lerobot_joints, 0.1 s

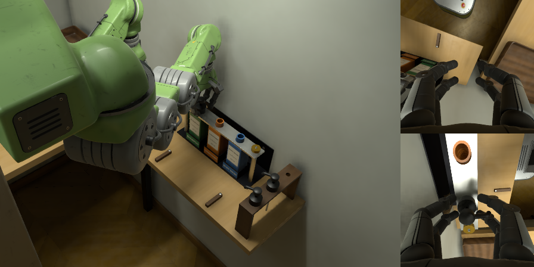R joints -32 55 5 28 147 106 1, 598 119 159, 0 0 -100, -100 5 0, 38, tips 18 -27 146, 18 27 146, -18 26 146, -18 -25 146. L joints 13 -19 66 71 105 164 21, 454 281 228, 0 0 -100, -31 95 0, 36, tips 19 26 146, 18 -25 147, -18 -25 147, -18 25 146. Torso joints 848. Base. Camera -161 -617 1089, 51 49 -71, 73 -69 5
{"right_j1.pos": -31.5, "right_j2.pos": 54.5, "right_j3.pos": 5.2, "right_j4.pos": 27.6, "right_j5.pos": 146.5, "right_j6.pos": 105.5, "right_j7.pos": 1.1, "right_grip.pos": 30, "right_thumb_x.pos": 18.4, "right_thumb_y.pos": -27.1, "right_thumb_z.pos": 146.4, "right_index_x.pos": 18.4, "right_index_y.pos": 26.6, "right_index_z.pos": 145.9, "right_middle_x.pos": -18.4, "right_middle_y.pos": 25.5, "right_middle_z.pos": 146.3, "right_ring_x.pos": -18.4, "right_ring_y.pos": -25.5, "right_ring_z.pos": 146.1, "left_j1.pos": 12.5, "left_j2.pos": -18.9, "left_j3.pos": 66.1, "left_j4.pos": 71.4, "left_j5.pos": 105.3, "left_j6.pos": 164.4, "left_j7.pos": 20.6, "left_grip.pos": 28, "left_thumb_x.pos": 18.7, "left_thumb_y.pos": 26.1, "left_thumb_z.pos": 146.2, "left_index_x.pos": 18.4, "left_index_y.pos": -25.5, "left_index_z.pos": 146.5, "left_middle_x.pos": -18.4, "left_middle_y.pos": -25.4, "left_middle_z.pos": 146.6, "left_ring_x.pos": -18.4, "left_ring_y.pos": 25.4, "left_ring_z.pos": 146.3, "t1.pos": 847.5, "forward.pos": 0.0, "left.pos": 0.0, "turn_left.pos": 0.0}

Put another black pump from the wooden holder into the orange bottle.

{"right_j1.pos": -31.5, "right_j2.pos": 54.6, "right_j3.pos": 5.1, "right_j4.pos": 27.5, "right_j5.pos": 146.5, "right_j6.pos": 105.5, "right_j7.pos": 1.2, "right_grip.pos": 38, "right_thumb_x.pos": 18.5, "right_thumb_y.pos": -31.2, "right_thumb_z.pos": 146.3, "right_index_x.pos": 18.4, "right_index_y.pos": 31.4, "right_index_z.pos": 145.9, "right_middle_x.pos": -18.4, "right_middle_y.pos": 30.5, "right_middle_z.pos": 146.3, "right_ring_x.pos": -18.4, "right_ring_y.pos": -31.8, "right_ring_z.pos": 146.1, "left_j1.pos": 12.5, "left_j2.pos": -18.9, "left_j3.pos": 66.1, "left_j4.pos": 71.4, "left_j5.pos": 105.3, "left_j6.pos": 164.4, "left_j7.pos": 20.6, "left_grip.pos": 28, "left_thumb_x.pos": 18.8, "left_thumb_y.pos": 26.6, "left_thumb_z.pos": 146.2, "left_index_x.pos": 18.4, "left_index_y.pos": -26.2, "left_index_z.pos": 147.2, "left_middle_x.pos": -18.4, "left_middle_y.pos": -25.6, "left_middle_z.pos": 146.5, "left_ring_x.pos": -18.4, "left_ring_y.pos": 24.9, "left_ring_z.pos": 146.9, "t1.pos": 847.5, "forward.pos": 0.0, "left.pos": 0.0, "turn_left.pos": 0.0}
